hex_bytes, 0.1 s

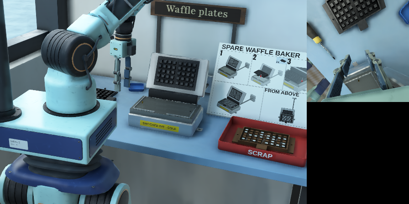R -103 599 1610, -1 100 -2, 54 3 84, 49. Base. Camera 713, 1 39 92, 100 -4 0

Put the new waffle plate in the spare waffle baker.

8FC88D8988077FD758A44800800800
